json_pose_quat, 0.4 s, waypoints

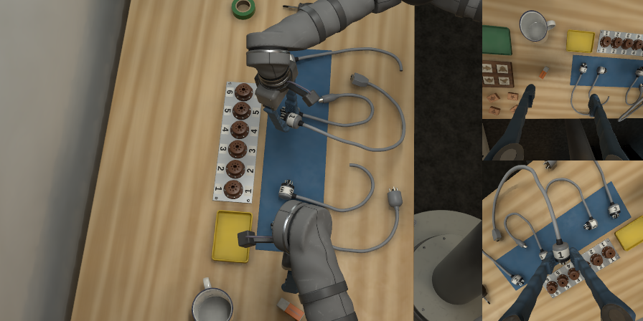R 584 5 150, -18 4 -98, 14 99 2, 29. L 453 311 238, 4 -7 -100, 18 -98 8, 115. Camera 378 610 1498, 18 -33 -93, -93 -37 -5
{"right": {"position": [0.584, 0.005, 0.150], "rotation": [0.091, -0.071, -0.993, -0.016], "gripper": 0.029}, "left": {"position": [0.453, 0.311, 0.238], "rotation": [0.038, 0.995, 0.091, 0.017], "gripper": 0.115}}

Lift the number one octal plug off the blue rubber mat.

{"right": {"position": [0.591, -0.001, 0.181], "rotation": [0.156, -0.216, -0.964, -0.021], "gripper": 0.000}, "left": {"position": [0.460, 0.266, 0.254], "rotation": [0.172, 0.969, 0.160, 0.074], "gripper": 0.103}}
